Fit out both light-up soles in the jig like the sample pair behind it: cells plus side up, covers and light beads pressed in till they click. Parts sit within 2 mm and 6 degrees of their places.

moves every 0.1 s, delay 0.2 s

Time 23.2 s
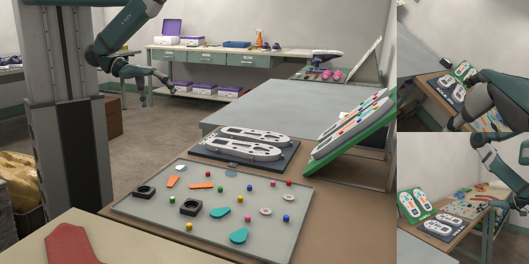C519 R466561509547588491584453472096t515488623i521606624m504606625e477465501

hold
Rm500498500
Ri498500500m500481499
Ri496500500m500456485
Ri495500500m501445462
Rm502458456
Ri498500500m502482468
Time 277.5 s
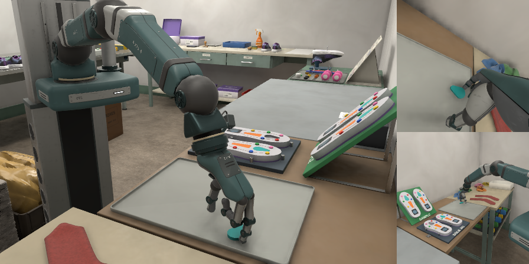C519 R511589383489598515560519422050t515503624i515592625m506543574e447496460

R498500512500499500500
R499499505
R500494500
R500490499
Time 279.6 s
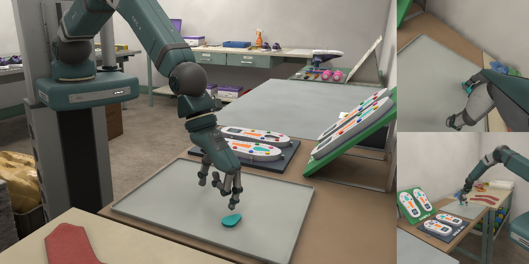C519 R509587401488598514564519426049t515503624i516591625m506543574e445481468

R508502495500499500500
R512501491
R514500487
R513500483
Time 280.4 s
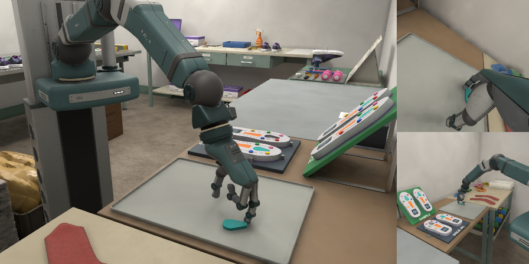C519 R516589391487598515564520426049t515503624i516591625m506543574e449494463

R496500489
R498500495500501500500
hold
hold
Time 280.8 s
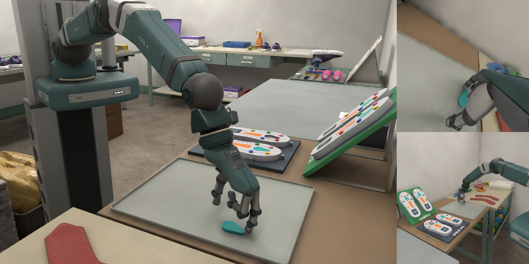C519 R515589386488598515563519424049t515503624i516591625m506543574e449498461

R498500503
R497500504i499501500
R494500498500501500500
R493500490500502500500
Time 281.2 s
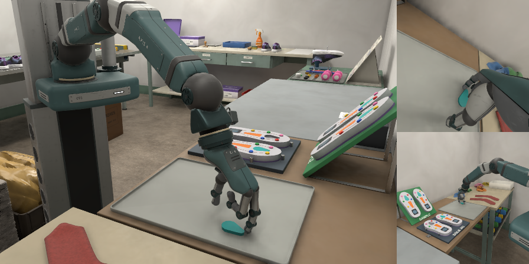C519 R515589387488598515563519424049t515503624i515591625m506543574e448496461

R494500490
R497499496
R500494500
R501489501
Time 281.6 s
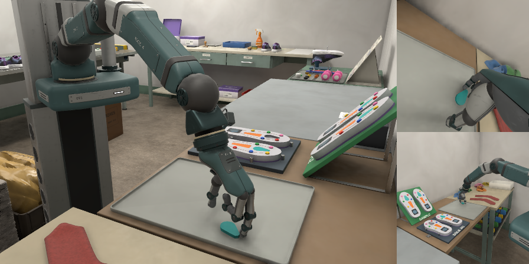C519 R513589384488598515561519423050t515503624i515592625m506543574e447497460

R500491500
hold
hold
R500500500
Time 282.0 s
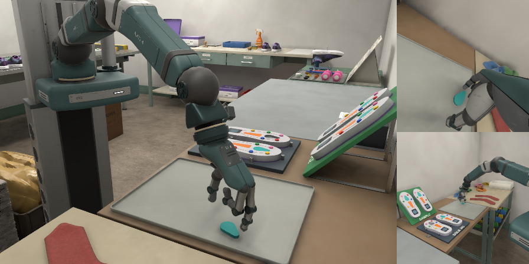C519 R513586384488598515561519423050t515503624i515592625m506543574e447496460

Rt500501499i500496497
R500500499499502498500t501508493i501487483
R501500496498504496500t501512484i501488483
R501500494496506493500t501512491i500496498
R501500492495508491500t500515494i501490500m500500498
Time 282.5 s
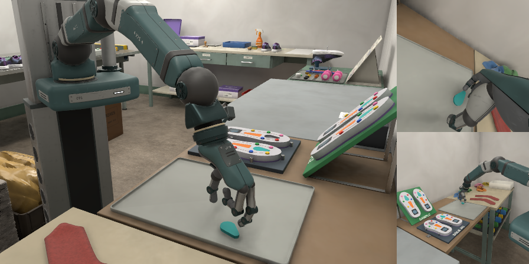C519 R513586384491599514560516422035t516511618i516579612m506543574e447495461

R501503492495509490500t500501494i501500496m500500501
R501507492495508491500t500506497i502491494m500500499
R501513495497505493500t501514495i502486493m500500497
R501515497498503496500t500496498i499504498m500500501
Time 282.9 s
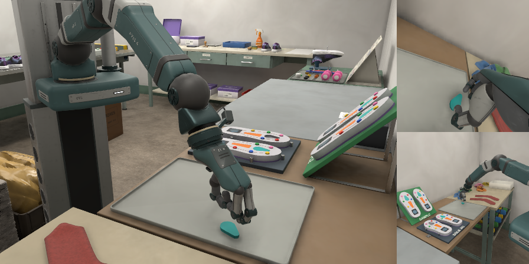C519 R514588380506600507551503414021t516521609i517572609m506544573e445493461

R500510499t500491498m500500502
R500504499
hold
Ri500501500
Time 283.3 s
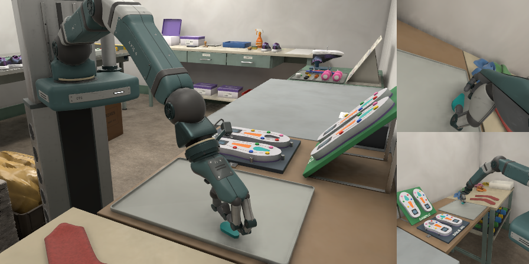C519 R514591379509599506550501413028t516517607i516577607m506543574e446495460

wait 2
R499506501
R498511501499499501500
R498510501
hold
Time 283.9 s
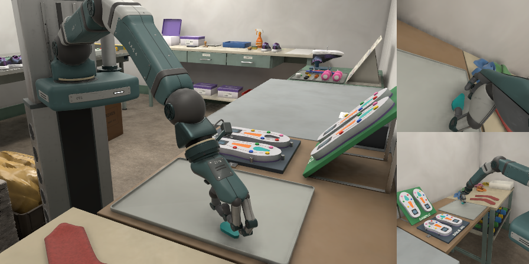C519 R514593380509599506550501413030t516515607i516578607m506544574e446496460

hold
hold
Rt500505499i500495500
hold
Ri501495500
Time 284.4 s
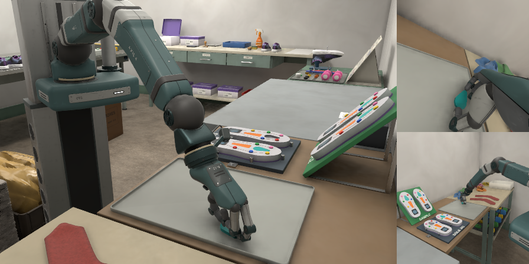C519 R514595380508600505551500414030t516516607i516578607m506544574e446496459

Rt500501500i500499500
Rt500502499i500497499m500500498
Rm500500497
Rt500503499m500500497
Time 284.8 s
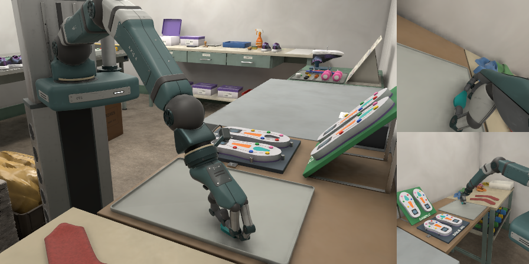C519 R514594380508600505551500414026t516518607i516575608m506544574e446496459

Rm500500497
Rm500500497
Rm500500497
hold
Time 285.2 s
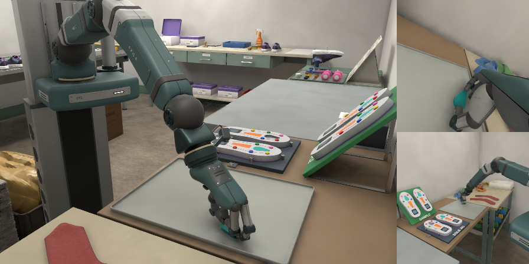C519 R514594380508600505551500414026t516519606i516576608m506544570e446496459

R500497500m500500497
R500492500
R502483504500499500500
R505473512500498500500
R510472525500497500500
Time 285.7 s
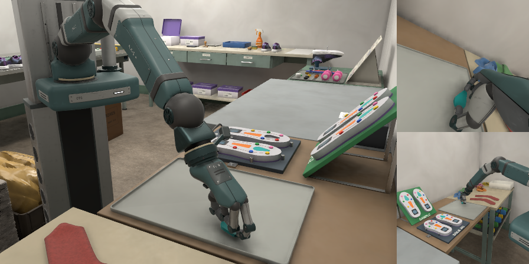C519 R514592380508600505551500414026t516519606i516576608m506544566e446494460

R516483540501495500500
R520494549501494500500
R522499553501493499500
R522499555500492499500
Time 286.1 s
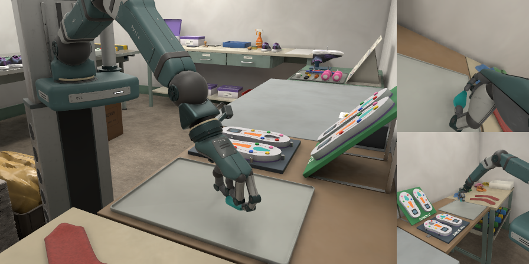C519 R519584392508600506555500417026t516519606i516576608m506544566e447483468

R522500555501492499500
R522500555501492500500
R522501555501492500500
R523500555501492499500
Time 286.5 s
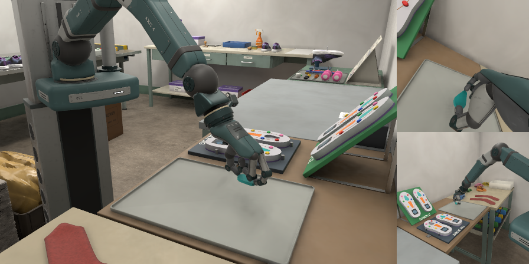C519 R527584414509599507564500423026t516519606i516576608m506544566e450476477

R523500555501492499500
R522500555501491500500
R522500555501491500500
R523499555501491499500
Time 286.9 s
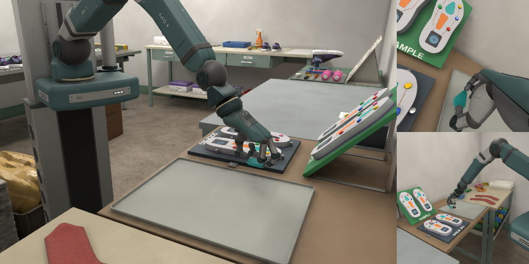C519 R535584436509599509573500431026t516519606i516576608m506544566e454473486

R523500556501491499500
R522500556501491500500
R522500555501491500500
R522500555501491499500
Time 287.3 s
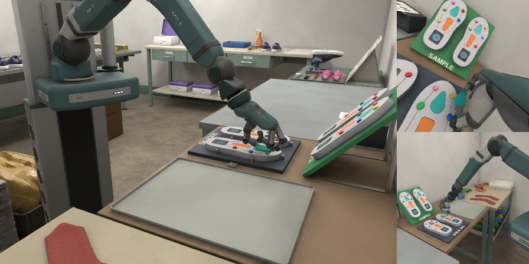C519 R544584458508599511581500441026t516519606i516576608m506544566e458471495

R522500554501491499500
R519502549501492499500
R515505539501494500500
R509506525501496500500
